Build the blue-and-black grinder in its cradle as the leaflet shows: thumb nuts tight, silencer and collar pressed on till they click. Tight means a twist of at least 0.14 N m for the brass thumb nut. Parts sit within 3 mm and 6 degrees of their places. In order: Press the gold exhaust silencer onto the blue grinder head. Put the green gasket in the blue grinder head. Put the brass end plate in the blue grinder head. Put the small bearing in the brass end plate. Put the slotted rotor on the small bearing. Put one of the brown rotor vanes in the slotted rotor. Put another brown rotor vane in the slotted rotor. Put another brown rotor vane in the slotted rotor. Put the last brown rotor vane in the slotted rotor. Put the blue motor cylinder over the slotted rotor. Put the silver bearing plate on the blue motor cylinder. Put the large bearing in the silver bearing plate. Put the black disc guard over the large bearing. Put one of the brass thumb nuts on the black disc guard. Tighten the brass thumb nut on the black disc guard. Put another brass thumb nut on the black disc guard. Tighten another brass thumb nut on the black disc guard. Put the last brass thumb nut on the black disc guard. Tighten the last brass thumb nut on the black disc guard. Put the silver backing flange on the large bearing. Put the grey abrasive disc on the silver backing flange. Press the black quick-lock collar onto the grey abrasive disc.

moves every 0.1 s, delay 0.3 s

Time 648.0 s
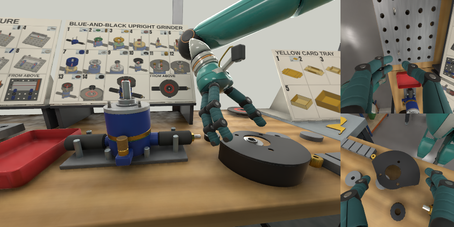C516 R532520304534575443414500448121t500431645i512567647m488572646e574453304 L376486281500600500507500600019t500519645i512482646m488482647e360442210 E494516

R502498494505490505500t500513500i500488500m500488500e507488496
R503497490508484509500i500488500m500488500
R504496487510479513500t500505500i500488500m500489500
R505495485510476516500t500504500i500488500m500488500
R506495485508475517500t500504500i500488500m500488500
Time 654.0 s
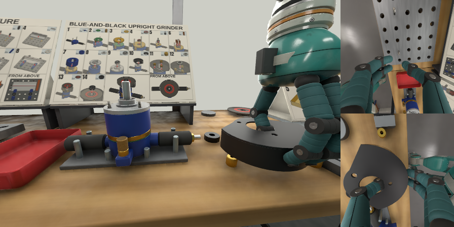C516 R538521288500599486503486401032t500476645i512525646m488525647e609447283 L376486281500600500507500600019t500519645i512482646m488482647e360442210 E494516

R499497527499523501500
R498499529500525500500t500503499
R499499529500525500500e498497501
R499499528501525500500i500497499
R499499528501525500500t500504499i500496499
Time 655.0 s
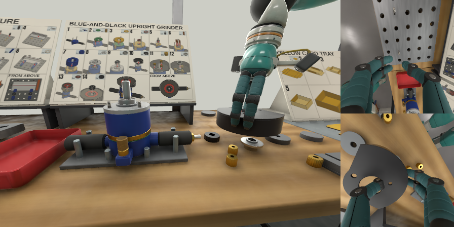C516 R537519313484598489436481425032t500476645i512525646m488525647e610448283 L376486281500600500507500600019t500519645i512482646m488482647e360442210 E494516

R499503525501522500500e491499507
R499505524501521500500
R498505522501519500500
R499507520500518499500
R500507519500517499500t500503499m500496499
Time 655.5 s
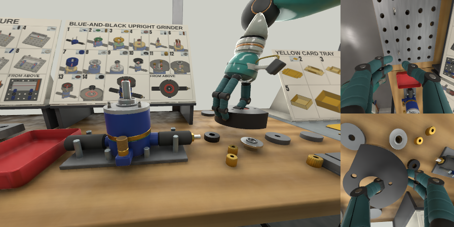C516 R537520329481598497410481461032t500476645i512525646m488525647e606449286 L376486281500600500507500600019t500519645i512482646m488482647e360442210 E494516

R499509516501514500500i500497499
R499510512501510500500
R500509506500506500500t500504499
R500507501t500505499i500496499m500495499
R500504500t500506499
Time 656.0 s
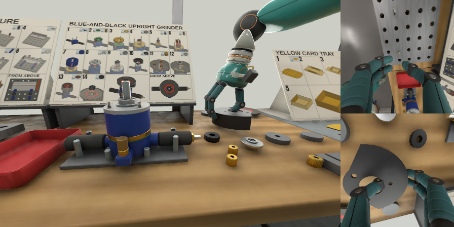C516 R537524339481598503402481490032t500476645i512525646m488525647e603451290 L376486281500600500507500600019t500519645i512482646m488482647e360442210 E494516

Ri500496499
R500502500500500499500
Rt500504499
hold
Rt500503499i500497499m500496499
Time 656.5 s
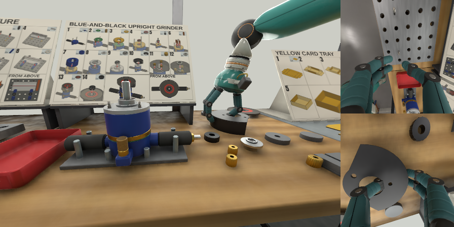C516 R537528342480598505402480497031t500476645i512525646m488524647e602453291 L376486281500600500507500600019t500519645i512482646m488482647e360442210 E494516

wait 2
R500501499t500501500i500499500m500498500
Rt500500501i500500501m500500501
Rt500499500i500502500m500502500
R500500500t500497500i500503500m500503500
Rt500496499i500504499m500504499
Rt500491500i500508500m500508500
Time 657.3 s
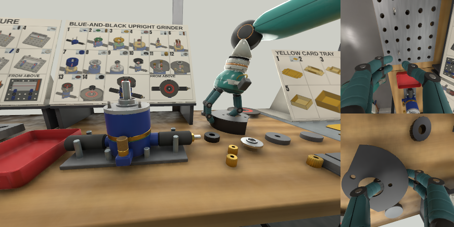C516 R537528341481598505402481497032t500476645i512525646m488525647e602453291 L376486281500600500507500600019t500519645i512482646m488482647e360442210 E494516

Rt500490501i500508501m500509500
Rt500492501i500507501
hold
Rt500498500
hold
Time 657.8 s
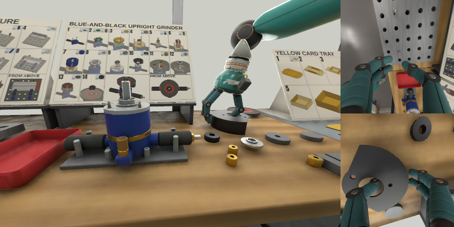C516 R537528341481598505402481497050t500466645i512533647m488533647e602453291 L376486281500600500507500600019t500519645i512482646m488482647e360442210 E494516

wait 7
R502496500
R504490500
R503484500e503490496
R502480501
R501479500
R500479500
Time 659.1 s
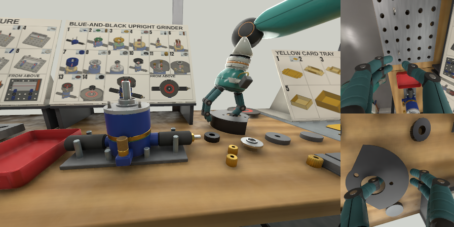C516 R537526341481598505402481497056t500463645i512536647m488536647e602452290 L376486281500600500507500600019t500519645i512482646m488482647e360442210 E494516

R500487500
hold
hold
hold
hold
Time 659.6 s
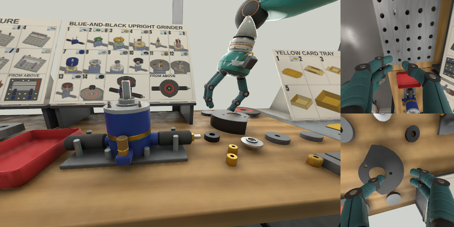C516 R538516341481598505402481497056t500463645i512536647m488536647e603447289 L376486281500600500507500600019t500519645i512482646m488482647e360442210 E494516

R504499500500509496500t500508500i500491500m500491500
R507499500499520492500t500512500i500488500m500488500
R509498500498527490500t500512500i500488500m500488500
R511498501497531488500t500512500i500487500m500487500e487490506
R512498502495533488500t500503499i500497499m500497499e483489508
R512498502494533489500t500512496i500491497m500490497
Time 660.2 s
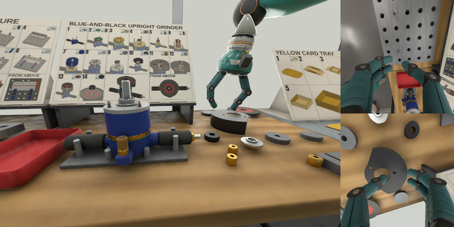C516 R540516341487599506402487512045t500469646i512530647m488530647e602446289 L376486281500600500507500600019t500519645i512482646m488482647e360442210 E494516

R513498502493533489500t500505500i500495500m500495500
R513498502491533490500t500509497i500492498m500492498
R513498502490533492500t500498502i500500501m500500501
R513499502489533493500t500504499i500497499m500496499
R513499502489533494500t500511496i500492497m500491497e486505508
